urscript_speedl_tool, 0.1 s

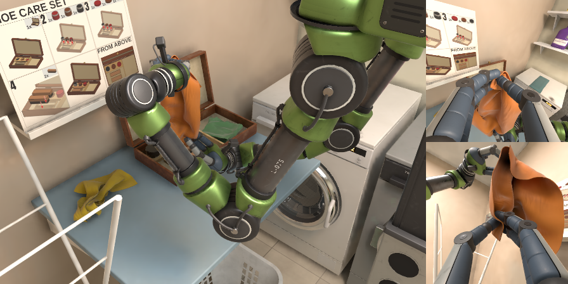R -70 655 914, -62 -74 -24, -18 -16 97, 0, tips 0 -4 145, 12 3 147, -12 5 146. L -107 425 912, -8 19 98, 99 -8 10, 0, tips 0 6 146, 12 -3 146, -12 -6 148. Base. Camera 1815, 0 59 81, 100 1 0

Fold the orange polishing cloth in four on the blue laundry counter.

speedl(in_tool([0.031, 0.043, -0.024, 0.07, -0.27, -0.24]), a=5) # right
rq_move(255) # right
set_thumb([0.000, 0.000, 0.000]) # right
set_index([0.000, 0.000, 0.000]) # right
set_middle([0.000, 0.000, 0.000]) # right
speedl(in_tool([-0.015, 0.005, 0.010, 0.00, 0.00, 0.00]), a=5) # left
rq_move(255) # left
set_thumb([0.000, 0.000, 0.000]) # left
set_index([0.000, 0.000, 0.000]) # left
set_middle([0.000, 0.000, 0.000]) # left
set_base([0.000, 0.000, 0.00])
